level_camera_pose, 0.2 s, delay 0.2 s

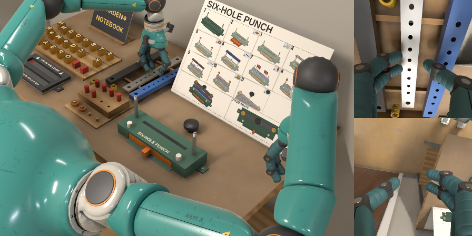R 230 696 665, 0 100 0, -86 0 51, 40, tips 0 -29 146, 12 28 146, -12 28 146. L -64 869 1300, 0 100 0, 73 0 -68, 31, tips 0 24 145, 12 -24 147, -12 -24 147. Base. Camera 909, 0 64 77, 100 -1 0
R558674416500600500414500551040t500500500i500500500m500500500 L484717575500600500573500432031t500500500i500500500m500500500 B500500500

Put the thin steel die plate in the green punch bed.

L483721576500600500573500432032t500501500
